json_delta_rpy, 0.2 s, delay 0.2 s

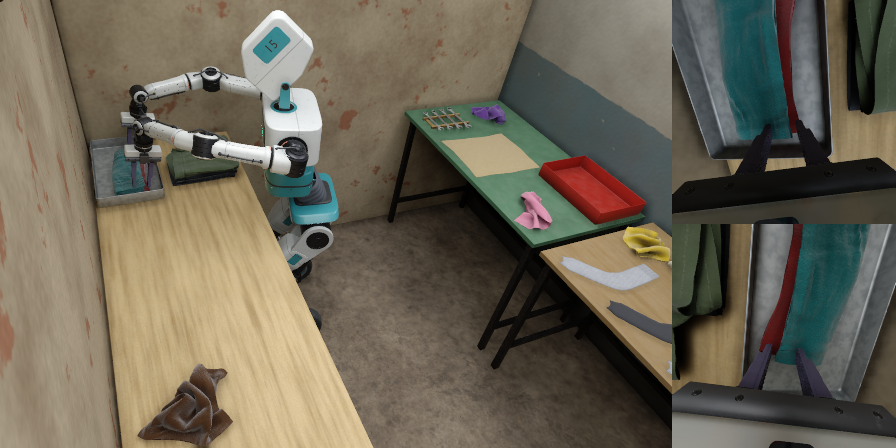R 672 -219 851, 16 4 -99, 96 23 17, 44. L 624 25 851, 16 4 -99, -96 -24 -17, 44. Base. Camera 250 1726 2134, -19 -73 -66, -98 16 11

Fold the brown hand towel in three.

{"left": {"position": {"x": 0.0, "y": -0.3, "z": 0.4}}}
